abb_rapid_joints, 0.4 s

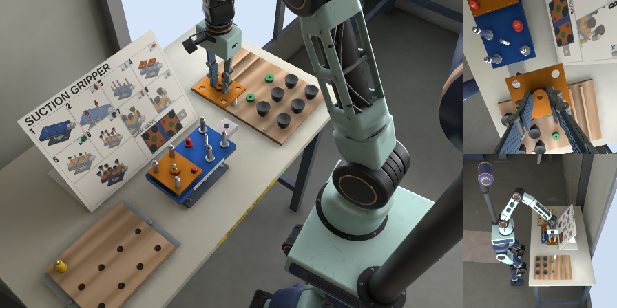R joints 7 26 -20 105 11 51 -113, 467 -184 996, 1 0 -100, 99 -15 1, 27. Torso joints 383. Base. Camera 43 483 1794, 29 -50 -82, -86 -51 0
MoveAbsJ [7.1,25.5,-19.6,104.9,10.6,50.9,-113.0], vmax, fine, tool0;
g_MoveTo 27.2;
Set_torso [383.0];
Set_base [0.0,0.0,0.0];

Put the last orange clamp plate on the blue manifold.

MoveAbsJ [-3.2,17.8,-17.7,114.6,7.3,48.7,-99.9], vmax, fine, tool0;
g_MoveTo 1.4;
Set_base [-0.2,0.1,0.0];
